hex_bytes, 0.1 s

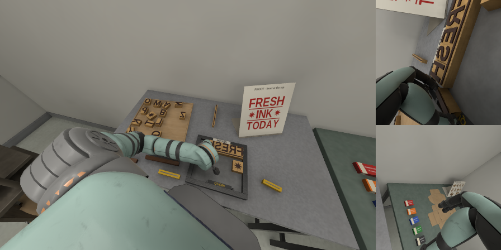R 473 13 64, 0 100 0, 97 0 25, 81, tips 13 -10 103, 18 89 104, 3 90 105. L 56 568 288, -29 94 17, -50 0 -87, 30, tips 13 -9 104, 13 -66 105, 6 -37 58. Base. Head 35 50. Camera 1473, -2 78 62, 100 2 0

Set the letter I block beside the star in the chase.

800800800800800800000800800800800800800800800800800800800800800800D08800800800800800800800800800800800800800800
